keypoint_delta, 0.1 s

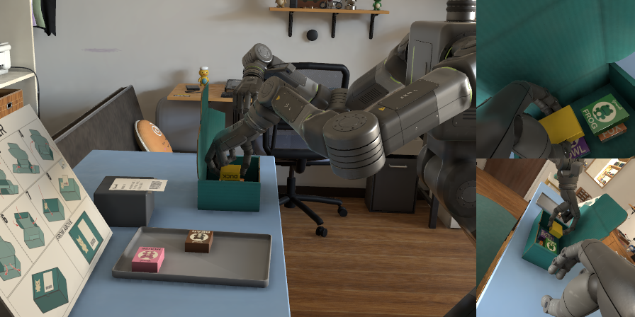R 47 353 1596, -5 97 -24, -19 -25 -95, 32, tips 15 24 124, 23 70 125, 6 70 125, -10 40 66, -21 39 59. L -8 406 1328, 1 98 21, 100 0 -4, 41, tips 15 -18 124, 23 -74 125, 6 -74 125, -10 -43 56, -22 -42 51. Base. Camera 1341, 1 27 96, 100 -3 0

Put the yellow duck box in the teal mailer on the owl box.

R500500499501500505499498497t499500501i500500500m500500500r500500501l500500500 L500526499485500501514500499t501489498i499506499m499505498r500500500l500500500 B500500500
